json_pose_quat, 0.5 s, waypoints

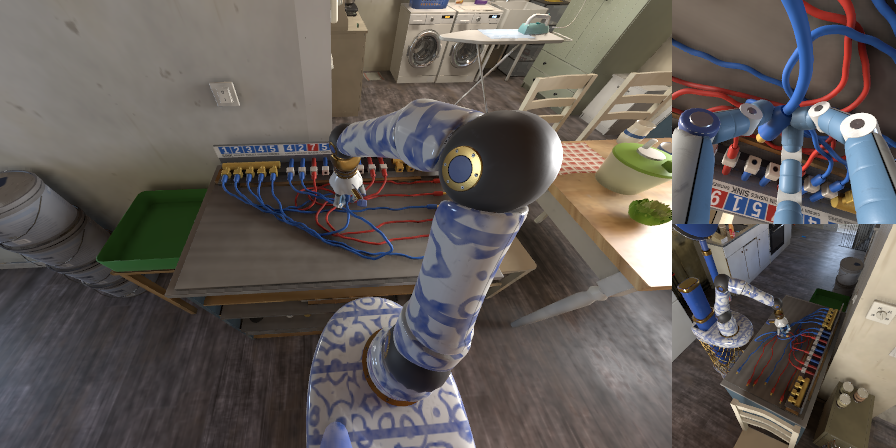R 507 80 122, 22 -6 -97, 12 99 -3, 10, tips 0 -18 145, 9 8 142, -1 9 140. Base. Head -4 53. Camera 14 146 650, 60 -4 -80, -7 -100 0
{"arm": {"position": [0.507, 0.080, 0.122], "rotation": [0.112, 0.060, 0.992, -0.022], "gripper": 0.010, "thumb": [0.000, -0.018, 0.145], "index": [0.009, 0.008, 0.142], "middle": [-0.001, 0.009, 0.140]}, "base": [0.000, 0.000, 0.000], "head": [-0.070, 0.925]}

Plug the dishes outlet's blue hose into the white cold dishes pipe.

{"arm": {"position": [0.612, 0.141, 0.080], "rotation": [0.120, -0.037, 0.992, -0.006], "gripper": 0.042, "thumb": [0.000, 0.022, 0.114], "index": [-0.027, -0.016, 0.100], "middle": [0.029, -0.017, 0.099]}}
